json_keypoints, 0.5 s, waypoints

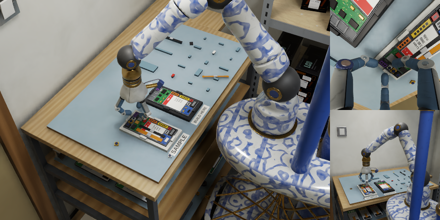R 499 130 43, 0 -1 -100, -13 99 -1, 34, tips 0 -25 132, 22 13 132, -21 12 132. Base. Camera -15 966 1120, 29 -61 -74, -91 -40 -3
{"arm": {"points": [499.4, 130.4, 163.4, 502.3, 103.0, 43.6, 495.5, 156.1, 43.3], "thumb": [0.0, -24.9, 132.1], "index": [21.5, 12.7, 132.3], "middle": [-21.3, 12.0, 132.3]}, "base": [0.0, 0.0, 0.000]}

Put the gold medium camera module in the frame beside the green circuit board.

{"arm": {"points": [510.4, 243.5, 159.3, 518.0, 217.7, 39.3, 501.7, 269.2, 39.4], "thumb": [0.0, -24.8, 132.1], "index": [21.7, 12.9, 132.3], "middle": [-21.2, 12.0, 132.2]}, "base": [0.0, 0.1, 0.000]}
